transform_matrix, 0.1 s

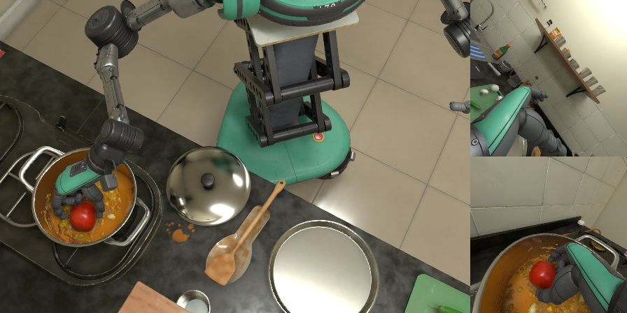R 413 -635 981, 40 -17 -90, -19 -98 10, 39, tips 15 10 125, 15 84 126, 6 43 74, -10 40 66, -21 39 60. L 544 84 1226, -3 -100 6, -100 3 -2, 96, tips 15 12 123, 21 -106 124, 4 -106 125, -13 -107 122, -28 -104 102. Camera 771 -392 1939, -38 10 -92, 27 96 0
right matrix: 0.896 -0.185 0.403 0.413 -0.125 -0.977 -0.171 -0.635 0.426 0.102 -0.899 0.981; gripper: 0.039; thumb: 0.015 0.010 0.125; index: 0.015 0.084 0.126; middle: 0.006 0.043 0.074; ring: -0.010 0.040 0.066; little: -0.021 0.039 0.060
left matrix: -0.017 -0.999 -0.027 0.544 0.056 0.026 -0.998 0.084 0.998 -0.018 0.056 1.226; gripper: 0.096; thumb: 0.015 0.012 0.123; index: 0.021 -0.106 0.124; middle: 0.004 -0.106 0.125; ring: -0.013 -0.107 0.122; little: -0.028 -0.104 0.102

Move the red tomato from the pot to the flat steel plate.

right matrix: 0.896 -0.186 0.404 0.413 -0.126 -0.977 -0.170 -0.635 0.426 0.102 -0.899 0.980; gripper: 0.035; thumb: 0.015 0.012 0.125; index: 0.015 0.081 0.126; middle: 0.006 0.044 0.074; little: -0.021 0.039 0.059
left matrix: -0.017 -0.999 -0.027 0.545 0.056 0.026 -0.998 0.084 0.998 -0.019 0.055 1.226
